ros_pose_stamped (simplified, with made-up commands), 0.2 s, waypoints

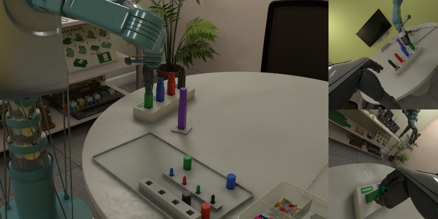R 396 -239 123, -1 -1 -100, 59 81 -1, 20, tips 15 28 124, 21 64 125, 4 63 125. L 592 103 234, 4 -26 -97, -17 95 -26, 96, tips 15 12 123, 21 -106 124, 4 -106 125. Base. Camera -444 -1375 747, 56 69 -45, 78 -62 2
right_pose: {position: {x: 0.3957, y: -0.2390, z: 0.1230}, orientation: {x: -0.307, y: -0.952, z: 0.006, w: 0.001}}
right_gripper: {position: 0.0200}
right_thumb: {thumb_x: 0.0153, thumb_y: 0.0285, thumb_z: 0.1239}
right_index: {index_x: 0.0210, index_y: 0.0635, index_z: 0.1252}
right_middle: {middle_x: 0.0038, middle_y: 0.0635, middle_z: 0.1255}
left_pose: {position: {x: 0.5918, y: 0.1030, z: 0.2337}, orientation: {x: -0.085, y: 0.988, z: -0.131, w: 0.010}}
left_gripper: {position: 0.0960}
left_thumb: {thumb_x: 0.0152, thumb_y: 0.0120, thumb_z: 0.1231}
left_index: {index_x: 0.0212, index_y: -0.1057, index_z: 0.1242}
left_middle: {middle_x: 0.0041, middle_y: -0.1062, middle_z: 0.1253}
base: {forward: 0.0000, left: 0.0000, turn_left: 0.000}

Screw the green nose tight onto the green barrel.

right_pose: {position: {x: 0.3961, y: -0.2389, z: 0.1230}, orientation: {x: -0.561, y: -0.828, z: 0.004, w: 0.001}}
right_gripper: {position: 0.0053}
right_thumb: {thumb_x: 0.0167, thumb_y: 0.0416, thumb_z: 0.1204}
right_index: {index_x: 0.0204, index_y: 0.0558, index_z: 0.1231}
right_middle: {middle_x: 0.0039, middle_y: 0.0586, middle_z: 0.1242}
left_pose: {position: {x: 0.5909, y: 0.1032, z: 0.2337}, orientation: {x: -0.080, y: 0.988, z: -0.129, w: 0.010}}
base: {forward: 0.0005, left: 0.0003, turn_left: 0.000}
